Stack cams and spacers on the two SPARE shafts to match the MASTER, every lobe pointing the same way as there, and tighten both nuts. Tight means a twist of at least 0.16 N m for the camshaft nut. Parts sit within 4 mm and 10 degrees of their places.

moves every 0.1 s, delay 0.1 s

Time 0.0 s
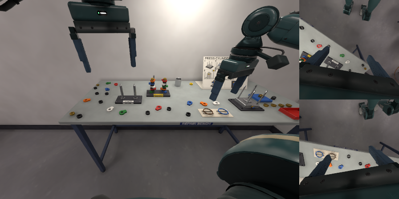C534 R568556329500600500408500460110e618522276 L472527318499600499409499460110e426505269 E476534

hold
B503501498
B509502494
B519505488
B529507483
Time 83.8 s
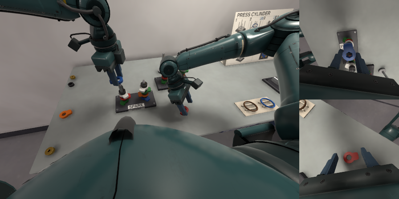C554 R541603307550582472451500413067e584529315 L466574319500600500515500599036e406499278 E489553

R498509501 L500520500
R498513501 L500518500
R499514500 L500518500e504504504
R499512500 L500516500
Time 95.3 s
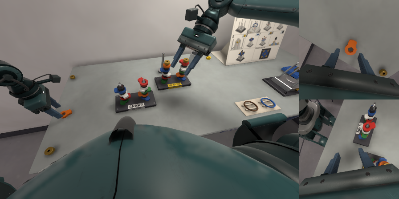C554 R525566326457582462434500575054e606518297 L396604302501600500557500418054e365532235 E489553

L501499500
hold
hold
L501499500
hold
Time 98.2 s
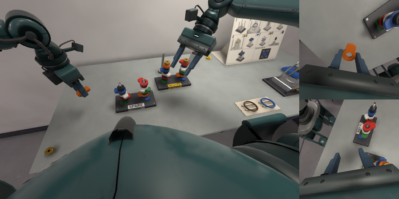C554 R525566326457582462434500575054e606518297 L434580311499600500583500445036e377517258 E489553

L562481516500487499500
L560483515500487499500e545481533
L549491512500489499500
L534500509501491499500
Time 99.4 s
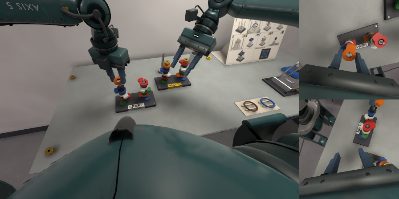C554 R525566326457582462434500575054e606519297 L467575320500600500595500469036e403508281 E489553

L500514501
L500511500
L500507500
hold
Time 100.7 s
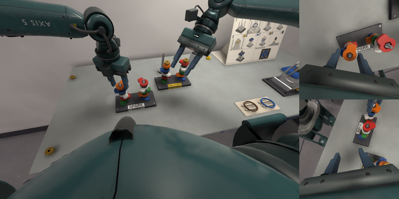C554 R525566326457582462434500575054e606519297 L466580320500600500595500470049e403510282 E489553

L470466517510485498500
L455483525511484498500e474494475
L446506530510485499500
R500500500 L443520531510486500500
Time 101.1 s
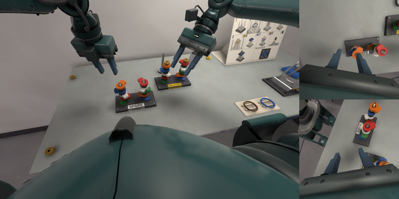C554 R525566326457582462434500575054e606519297 L455567326502599514599500489044e395505273 E489553

L442525531510486500500
L442525530510487501500
L442525530510487502500
L442525530510486502500e488515493
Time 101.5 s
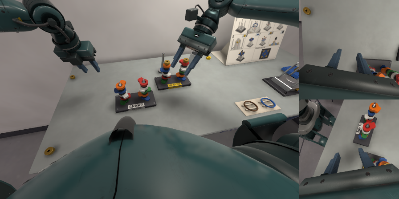C554 R525566326457582462434500575054e606518297 L431577340498596528600500509044e384513267 E489553

L441525530509486502500e491514496
L441525529509486503500e493516499
L442526529510486503500e496517502
L443525528510487504500
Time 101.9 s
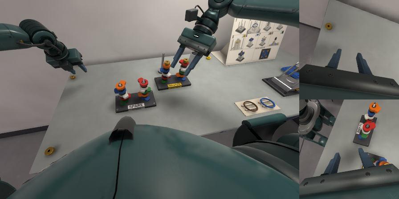C554 R525566326457582462434500575054e606519297 L405588352488591539595500530044e380520265 E489553

L444525528509487505500
L451524525508488504500
L463522519506491504500
L477516512505494503500
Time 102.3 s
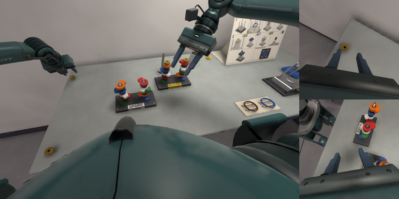C554 R525566326457582462434500575054e606518297 L382598364475585547588500548044e380528268 E489553

L491507506
L499501502
L501500501500500500500
hold
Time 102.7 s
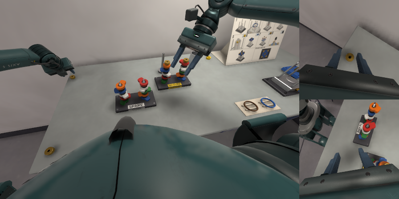C554 R525566326457582462434500575054e606518297 L376602367470582549585500552044e381531270 E489553

L501500500
L502502500
L504507501
L505511502
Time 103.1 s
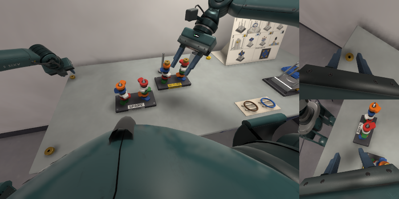C554 R525566326457582462434500575054e606518297 L376603367470582549585500552044e381531271 E489553

L503512502
L501510500
L501507500
L500503500500500500460
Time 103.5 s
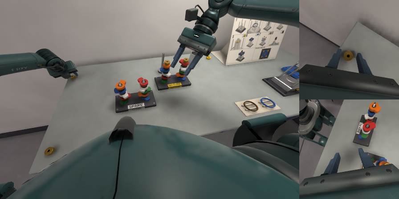C554 R525566326457582462434500575054e606518297 L377607368470582549585500552044e383533272 E489553

L500501500500500500460
L500500500500500500460
L500500500500500500465
hold
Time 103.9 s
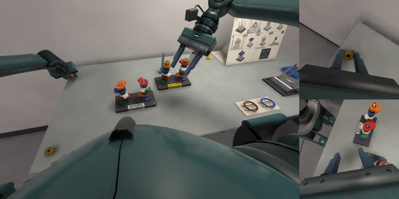C554 R525566326457582462434500575054e606518297 L378608368470582549585500552027e383534272 E489553

hold
L504493498
L512481494e498485496
L526473487
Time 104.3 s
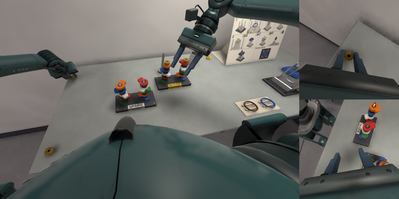C554 R525566326457582462434500575054e606518297 L378607367470582549585500552026e383533272 E489553

L540473479
L549476474
L552478473
L553479472e505481499
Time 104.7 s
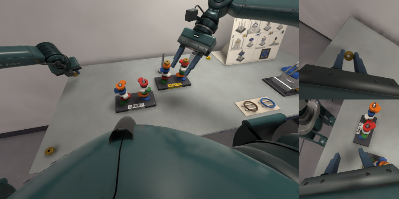C554 R525566326457582462434500575054e606519297 L393596359470582549585500552026e381524268 E489553

L554479472e509480503
L554479472e512481506
L554479472e514483508
L554479472500500499500e519482511
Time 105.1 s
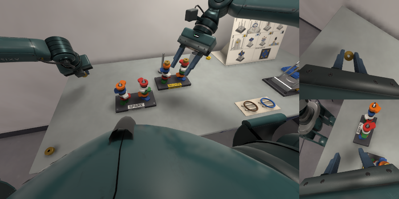C554 R525566326457582462434500575054e606519297 L416587347470582549585500552026e384517269 E489553

L554479472
L554479472
L554480472
L554480473e534480515
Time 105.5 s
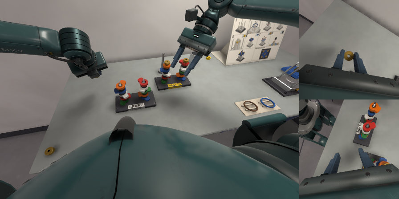C554 R525566326457582462434500575054e606519297 L439578335470581549585500552026e393509274 E489553

L553481473499500499500e537479513
L546486476
L535495481
L521502488
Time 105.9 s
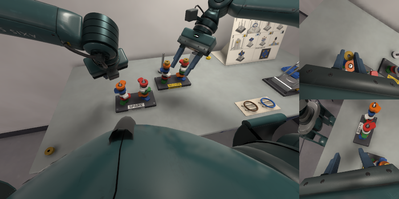C554 R525566326457582462434500575054e606519297 L460570324470582549585500552026e407501280 E489553

L509503495
hold
hold
hold
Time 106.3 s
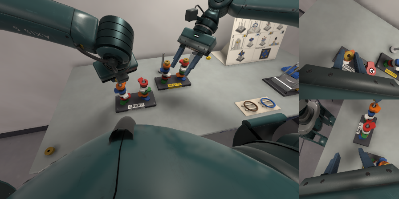C554 R525566326457582462434500575054e606519297 L466571321470582549585500552026e412500282 E489553

hold
L500503501
L500507501
L500507501
L500505500
